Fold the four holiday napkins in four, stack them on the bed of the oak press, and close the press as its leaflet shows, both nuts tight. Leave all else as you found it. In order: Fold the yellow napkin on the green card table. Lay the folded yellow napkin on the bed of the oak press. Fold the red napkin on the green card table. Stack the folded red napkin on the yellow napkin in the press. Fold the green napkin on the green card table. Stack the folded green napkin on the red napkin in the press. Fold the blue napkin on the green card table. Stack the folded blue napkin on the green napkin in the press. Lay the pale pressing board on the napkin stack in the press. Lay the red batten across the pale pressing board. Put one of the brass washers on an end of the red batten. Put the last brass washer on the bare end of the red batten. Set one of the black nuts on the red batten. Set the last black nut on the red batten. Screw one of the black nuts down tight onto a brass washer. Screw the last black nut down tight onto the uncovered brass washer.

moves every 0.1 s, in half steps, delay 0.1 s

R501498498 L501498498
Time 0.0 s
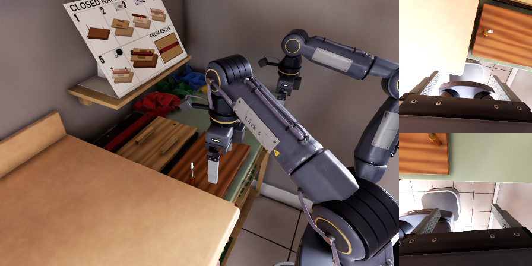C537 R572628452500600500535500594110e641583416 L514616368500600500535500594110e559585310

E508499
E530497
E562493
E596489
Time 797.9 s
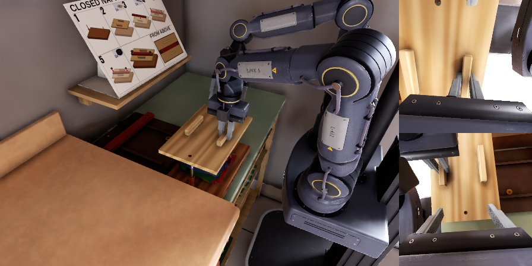C537 R523621448480590462411500546095e608545454 L522632415500600500589500454016e566546356

L502508499
hold
hold
hold
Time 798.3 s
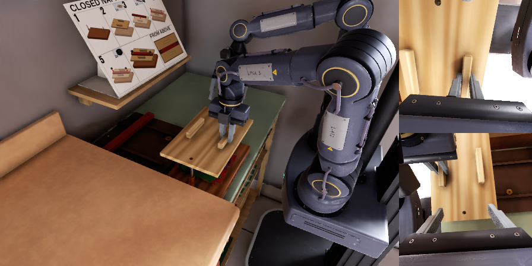C537 R523621448480590462411500546095e608545454 L523634415500600500589500454016e565546356

L501498502
L501500502
L503502500
L503502500
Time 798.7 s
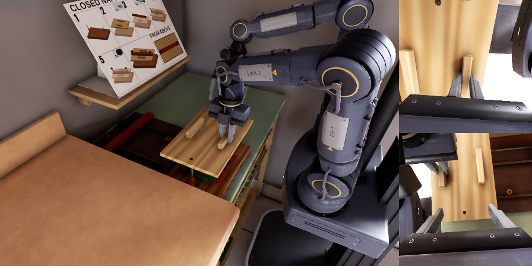C537 R523621448480590462411500546095e608545454 L523635415500600500589500454016e565546356

L503502500
L503502500
hold
hold
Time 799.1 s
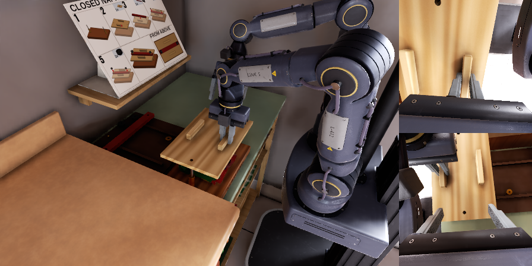C537 R523621448480590462411500546095e608545454 L523636415500600500589500454016e565546357

hold
L501500502
L501502502
L503502500
L503500500
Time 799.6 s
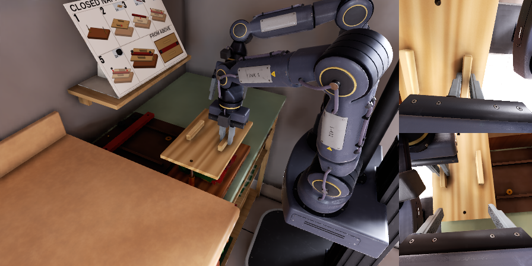C537 R523621448480590462411500546095e608545454 L523637415500600500589500454016e564546357

hold
L500498500
hold
hold
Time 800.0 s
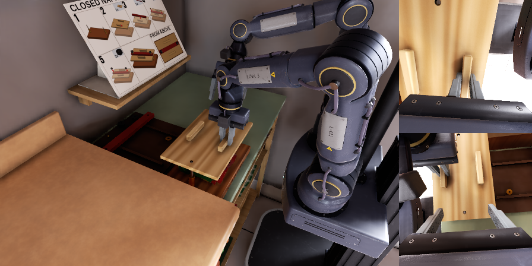C537 R523621448480590462411500546095e608545454 L523638415500600500589500454016e564546357

L503504500
L503510500
L503514500
L501514502
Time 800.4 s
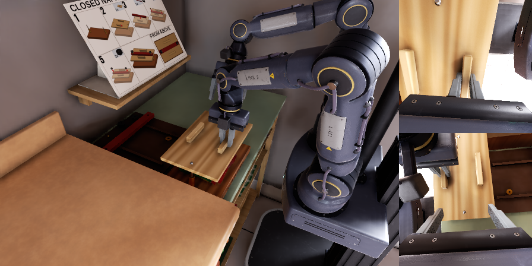C537 R523621448480590462411500546095e608545454 L523639415500600500589500454016e564546357

L503514500
L503514500
L503516500
L501516502
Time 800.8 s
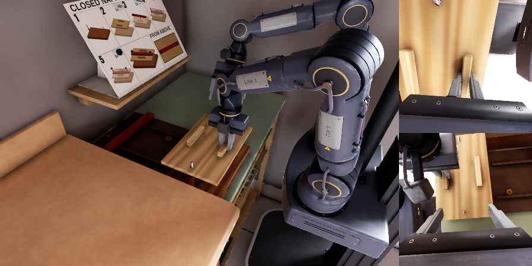C537 R523621448480590462411500546095e608545454 L523643415500600500589500454016e562547358

L501514502
L503514500
L503510500
L503508500
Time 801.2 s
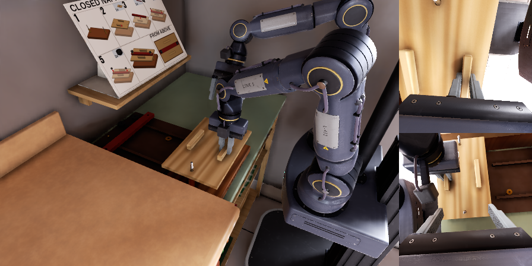C537 R523621448480590462411500546095e608545454 L523647415500600500589500454016e560547360

L500504500
L500504500
L501504502
L503506500
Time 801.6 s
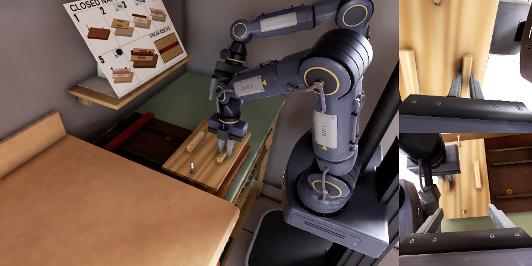C537 R523621448480590462411500546095e608545454 L523649415500600500589500454016e559547360

hold
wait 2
L502500499500500500504
L502502499499500498510
L502502499499500498506
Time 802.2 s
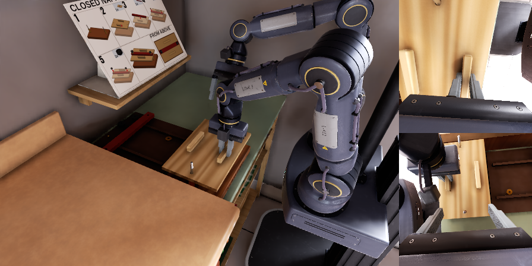C537 R523621448480590462411500546095e608545454 L523650415499600501589501454016e559547360

L500502500499500498516
hold
L501496502
L501478502
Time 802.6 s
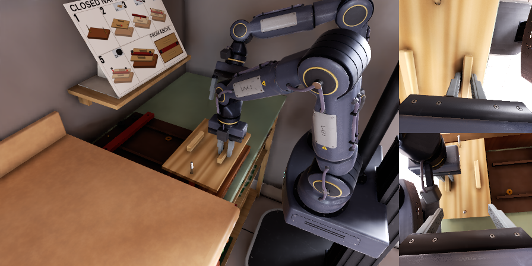C537 R523621448480590462411500546095e608545454 L523650415500600500589500454023e558547361

L503460500
L502450499
L503452500
L503468500
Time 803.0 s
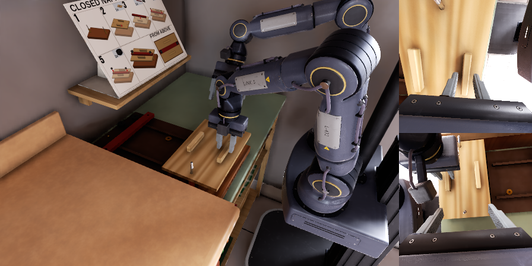C537 R523621448480590462411500546095e608545454 L523643415500600500589500454032e562547359

hold
hold
hold
L463492521505500509500
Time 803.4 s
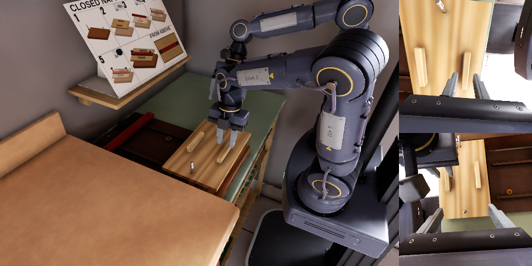C537 R523621448480590462411500546095e608545454 L523639415500600500589500454032e563546358

L425486540510500520500
L407484549511500524500
L408486548511500524496
L413496547512500526500
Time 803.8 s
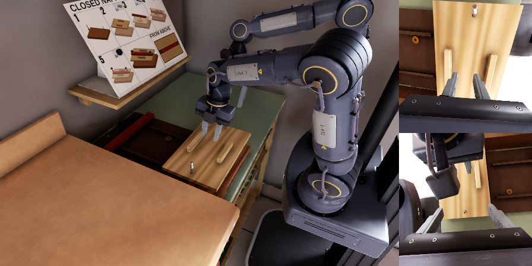C537 R523621448480590462411500546095e608545454 L507637423487599507588514454032e559547361

L416508545512500526492
L419514542512500526500
L417514544512500526488
L417514544512500526500
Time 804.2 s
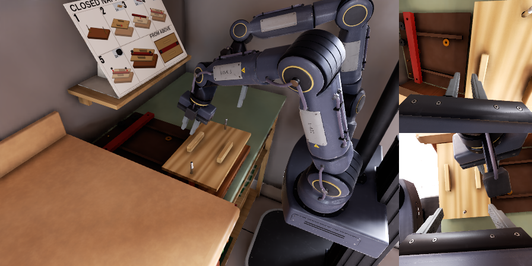C537 R523621448480590462411500546095e608545454 L489639433470594515584534456020e552550367

L417516544512500526500
L421522541512500526500
L422530540511500524500
L423534542511500524500
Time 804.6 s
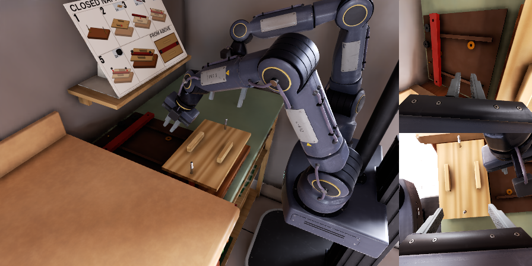C537 R523621448480590462411500546095e608545454 L472643441454586523576551460020e544554375

L423534542512500521500
L425534540512500521500
L431532535512500521500
L460518523507500515500
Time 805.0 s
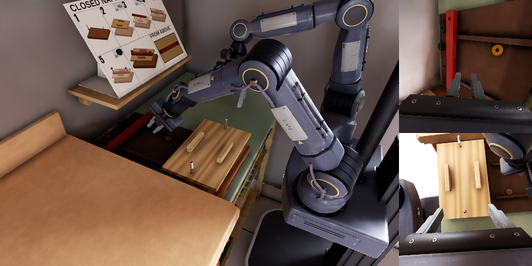C537 R523621448480590462411500546095e608545454 L456651450442576529567565464020e536560386

L485506509
hold
hold
L489506506503500508494
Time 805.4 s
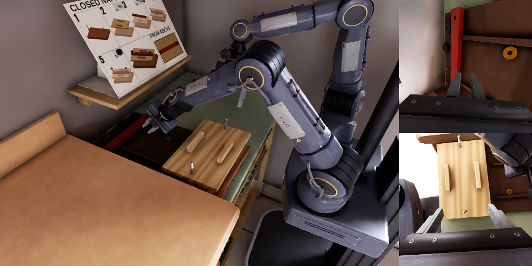C537 R523621448480590462411500546095e608545454 L452652452438573530564569466020e535563392

L475514514508500514489
L471520518508500517500
L469514516508500517494
L463506521507500515500
